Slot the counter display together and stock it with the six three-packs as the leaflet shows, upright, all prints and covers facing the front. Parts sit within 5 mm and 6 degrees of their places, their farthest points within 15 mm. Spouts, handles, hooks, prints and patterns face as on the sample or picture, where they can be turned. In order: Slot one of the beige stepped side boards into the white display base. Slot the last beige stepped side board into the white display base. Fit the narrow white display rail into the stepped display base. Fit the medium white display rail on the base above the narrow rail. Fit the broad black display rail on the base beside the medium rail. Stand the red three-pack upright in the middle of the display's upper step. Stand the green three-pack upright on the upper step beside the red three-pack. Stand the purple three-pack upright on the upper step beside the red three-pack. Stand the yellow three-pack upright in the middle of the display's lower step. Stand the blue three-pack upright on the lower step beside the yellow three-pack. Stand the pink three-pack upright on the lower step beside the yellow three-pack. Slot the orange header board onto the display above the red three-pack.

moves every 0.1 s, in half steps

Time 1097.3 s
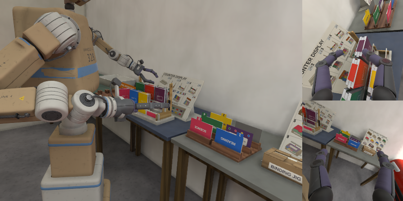C516 R505551416571520567569465437126t500426646i500574647e399540364 L509559601588546491467547418049t500533646i500468647e402496622

L443488591502472495500
L440492586502472495500
L434494582500472496500
L429496578500472496500
L421496575501470497500e472472489
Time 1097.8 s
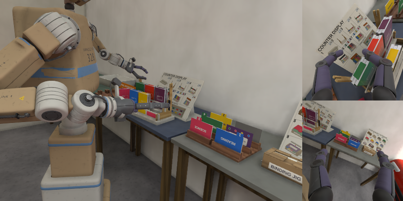C516 R505551416571520567569465437126t500426646i500574647e400540364 L492558624589542514491549413049t500533646i500467647e394485620

L418498568499470498500
L412502562498470501500
L412512553497470504500
L411530542495470507500
L413548528494470510500
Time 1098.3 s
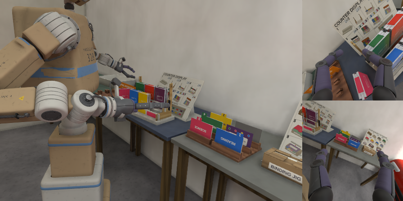C516 R505551416571520567569465437126t500426646i500574647e399540364 L470561641582545536513546412049t500533646i500467647e389479617

L417562513493468513500
L421568499491468513500
L425566484491470513500
L430556472495472512500
L443542470496476509500
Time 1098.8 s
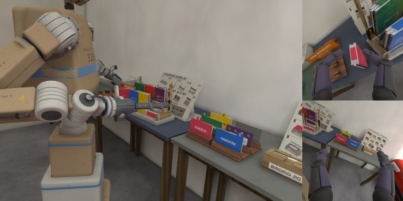C516 R505551416571520567569465437126t500426646i500574647e399540364 L448578640564556552532543415049t500533646i500467647e393488619

L458528474497482504500
L477514485499490503500
hold
hold
hold
hold
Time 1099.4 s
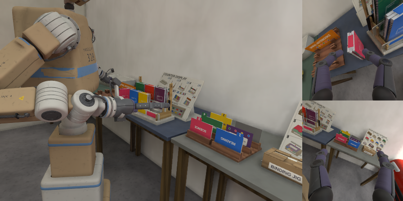C516 R505551416571520567569465437126t500426646i500574647e399540364 L442582637558559557538542418049t500533646i500467647e395494620

hold
hold
L504496498
hold
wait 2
L511508508
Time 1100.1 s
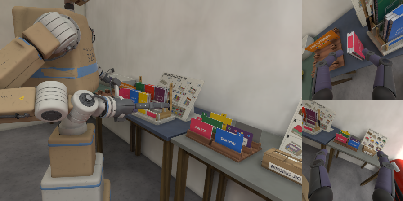C516 R505551416571520567569465437126t500426646i500574647e399540364 L443582637558559557538542418049t500533646i500467647e395494620

L521518519
L529528526
L530530530502500499500
L530528528
L527524527
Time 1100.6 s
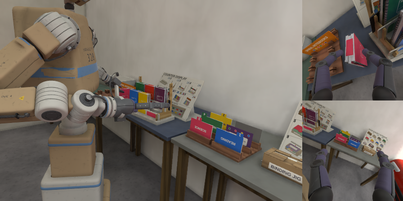C516 R505551416571520567569465437126t500426646i500574647e399540364 L450590644558558557538543418049t500533646i500467647e398498621

L522522522
L521518519
L511508508
L503500501
hold
Lt500495500i500505500
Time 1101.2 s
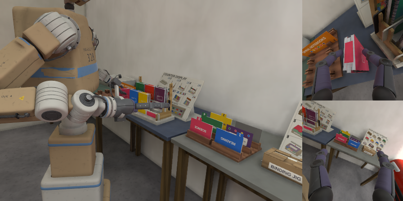C516 R505551416571520567569465437126t500426646i500574647e399540364 L454594648558558557538543418049t500533646i500467647e399501621

hold
Lt500495500i500505500
Lt500494500i500505500
Lt500494500i500505500
Lt500494500i500505500
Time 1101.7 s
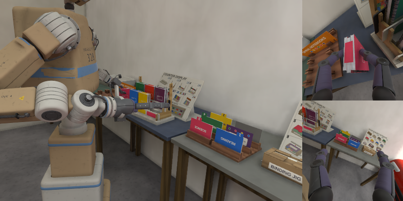C516 R505551416571520567569465437126t500426646i500574647e399540364 L454594648558558557538543418034t500525646i500474647e399501621

Lt500499500i500505500
Lt500487495i500518494
Lt500474489i500536483
Lt500465481i500547471
hold
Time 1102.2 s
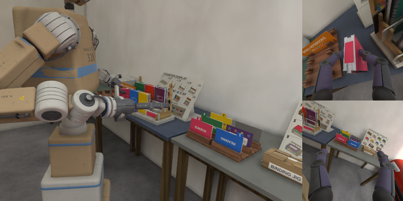C516 R505551416571520567569465437126t500426646i500574647e399540364 L454594648558558557538542418027t500522645i500478646e399501621

L500496500500500500500t500466482i500546472
hold
hold
hold
L501484497
L501472497
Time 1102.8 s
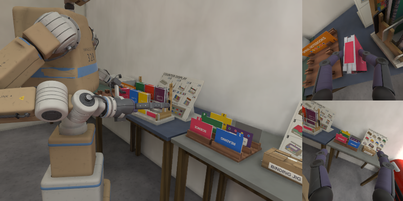C516 R505551416571520567569465437126t500426646i500574647e399540364 L454593648558558557538542418027t500521645i500478645e399500621

L498466496
L498466496
L499478498
L501488497
hold
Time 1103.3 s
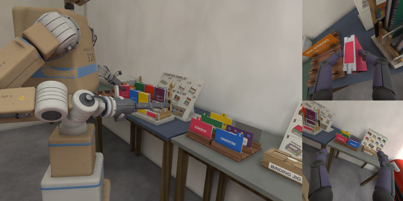C516 R505551416571520567569465437126t500426646i500574647e399540364 L454587648558558557538542418027t500521645i500478645e396495621

L499496498
hold
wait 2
L497496499
hold
hold
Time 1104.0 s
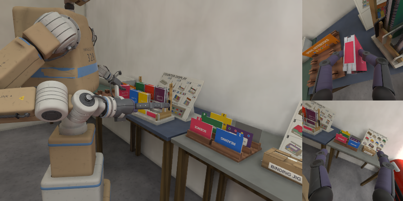C516 R505551416571520567569465437126t500426646i500574647e399540364 L454587648558558557538542418027t500521645i500478645e396495621

hold
L510476502504506498500
L523452506508516498500
L536428509511524499500
L545410513513530498500
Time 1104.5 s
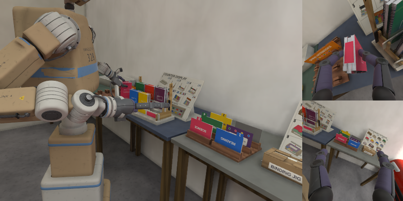C516 R505551416571520567569465437126t500426646i500574647e399540364 L458579649564555553530546416027t500521645i500478645e393489620

L547402514513532496500e463442480
L547396514513534496500e462444477
L543392514513532494500
L538392513511530495500
L537392506511532495500
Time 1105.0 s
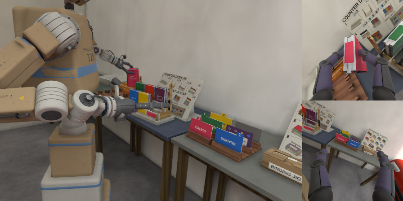C516 R505551416571520567569465437126t500426646i500574647e399540364 L471553653580547538508555417027t500521645i500478645e385474614

L536390496510534493500
L531396478507536492500
L526402462504538494500
L520422441498538496500
L513446422495538498500
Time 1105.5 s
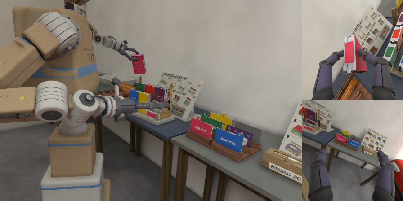C516 R505551416571520567569465437126t500426646i500574647e399540364 L479528646590542512484558420027t500521645i500478645e381464608

L513476404489538501500
L514500399486534503500e510494502
L521520395486532503500e520504513
L527532397486530503500e523516520
L534532398486528503500e528522524
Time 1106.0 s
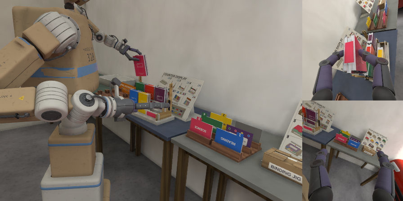C516 R505551416571520567569465437126t500426646i500574647e399540364 L484529619588543480458549423027t500521645i500478645e383464609

L538528401487524504500
L543524403490522503500
L551524401492522502500
L557526409494518501500
L562530413498514501500
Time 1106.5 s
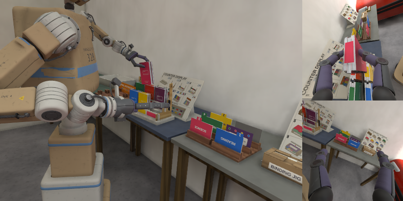C516 R505551416571520567569465437126t500426646i500574647e399540364 L496537593581542459442541429027t500521645i500478645e394474617

L562540422501510502500
L562552431505508502500
L551572450510502506500
L538590468513498509500
L520596486516494510500
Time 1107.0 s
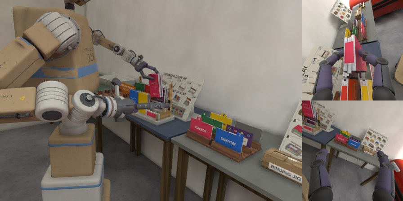C516 R505551416571520567569465437126t500426646i500574647e399540364 L511555578576548457437542435027t500521645i500478645e407500622

L507592496516494510500
L498576501513494509500
L496558504510494506500
L496528504506496504500
L498508501
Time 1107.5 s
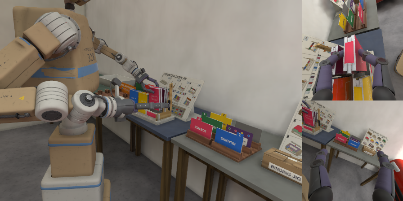C516 R505551416571520567569465437126t500426646i500574647e399540364 L512574578575557466437544436027t500521645i500478645e411511621

hold
hold
L497494499
hold
hold
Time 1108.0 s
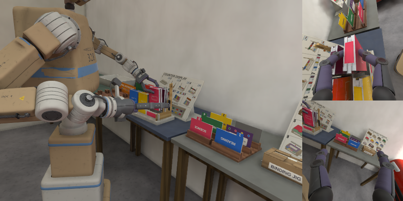C516 R505551416571520567569465437126t500426646i500574647e399540364 L512574578575557466437544436027t500521645i500478645e411511621

hold
L495496498
L491498500498502501500
L489500501499502503500
L487500502
L489502501
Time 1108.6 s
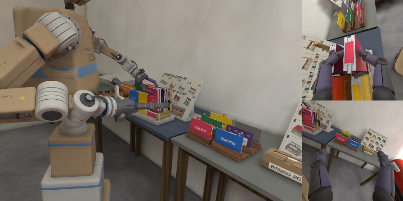C516 R505551416571520567569465437126t500426646i500574647e399540364 L510574579574558465436543436027t500521645i500478645e410510621

L494504501
L497506499
L499506498
L497506499
L498506501
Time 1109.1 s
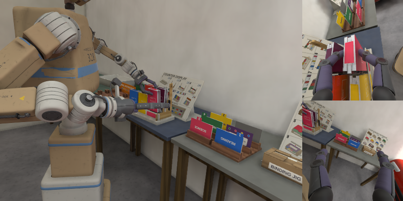C516 R505551416571520567569465437126t500426646i500574647e399540364 L510577579573558465436543436027t500521645i500478645e410511621

L500504500
L499504498
L499506498
L497506499
L497508499
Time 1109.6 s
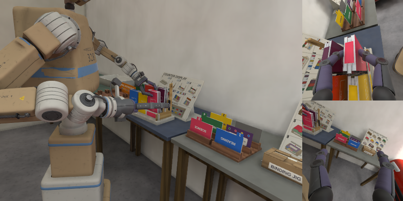C516 R505551416571520567569465437126t500426646i500574647e399540364 L510579579574558465436543436027t500521645i500478645e411513620

L497508499
L497508499
L497508499
L499508498
L499506498
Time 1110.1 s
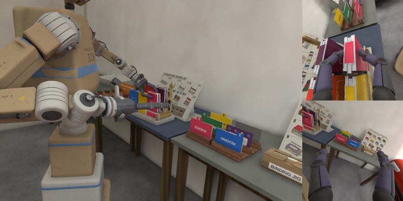C516 R505551416571520567569465437126t500426646i500574647e399540364 L510582579573558465436543436027t500521645i500478645e411515620

L497506499
L497508499
L497508499
L499508498
L497508499
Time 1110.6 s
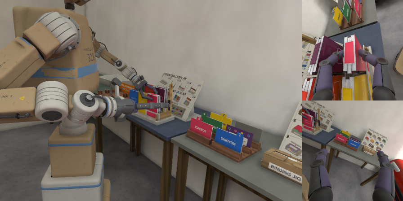C516 R505551416571520567569465437126t500426646i500574647e399540364 L510585579574558465436543436027t500521645i500478645e412517619

L497508499
L497506499
L499508498
L499506498
hold
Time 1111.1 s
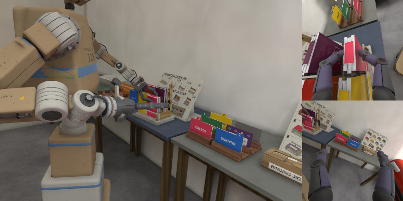C516 R505551416571520567569465437126t500426646i500574647e399540364 L510588579574558465436543436027t500521645i500478645e412519618

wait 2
Lt500483493i500526489
L496496497t500501500i500501500
Lt500502500i500498500
Lt500504500i500497500
L499498498i500498500
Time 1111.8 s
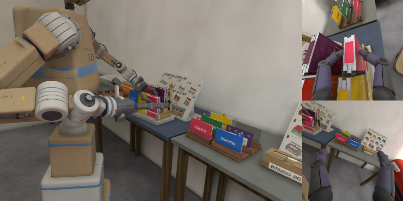C516 R505551416571520567569465437126t500426646i500574647e399540364 L510588579574558465436543436034t500524645i500474646e412519618

hold
L497494499i500499500
L488480504
L480466510499500498500
L475456513
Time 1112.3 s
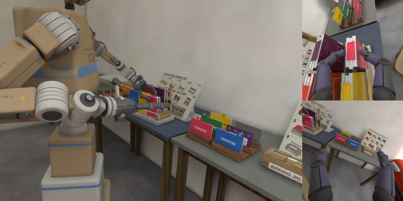C516 R505551416571520567569465437126t500426646i500574647e399540364 L508584580574558465436543436036t500526645i500473646e410515620

L474454511t500497501i500504501
L477450512498502501500
L480442514t500497501
L489428519496504497500t500498499i500504499
L496416520494506496500t500490497i500514496
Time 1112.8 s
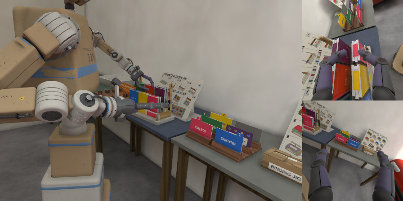C516 R505551416571520567569465437126t500426646i500574647e399540364 L503568584574557463435542437028t500522646i500478646e406500622

L498410519495506498500t500496499i500506498
L497416517495506498500t500493498i500511497
L495430512495506498500t500505502i500494502
L496448509
L497472504
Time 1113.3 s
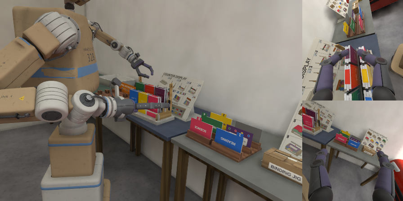C516 R505551416571520567569465437126t500426646i500574647e399540364 L503551588572555458433541438023t500520646i500481646e402485621

hold
hold
hold
hold
L499496498 B500501500
